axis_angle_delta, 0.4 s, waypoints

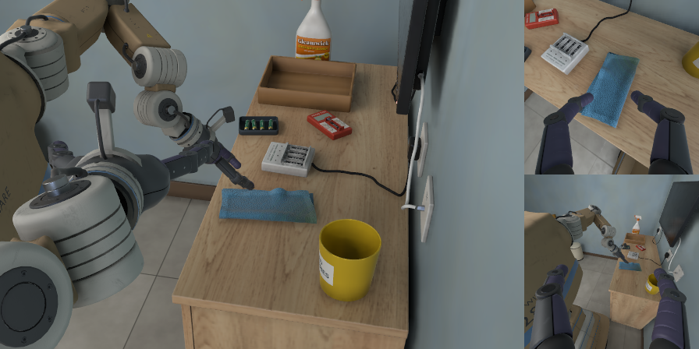R 290 10 1283, -23 91 -33, 97 24 -2, 126, tips 0 -74 146, 0 74 147. L 292 498 906, 55 34 -76, 53 -85 0, 56, tips 0 37 147, 0 -35 147. Camera 512 -476 1633, -14 79 -59, 98 19 1

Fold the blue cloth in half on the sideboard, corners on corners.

right position: 0.0 0.0 0.0; rotation: 0.73 -0.68 0.04 0.1
left position: 1.3 1.0 2.0; rotation: 0.51 0.75 0.42 0.2; gripper: 7.0; thumb: 0.0 0.6 0.0; index: 0.0 -0.7 0.0
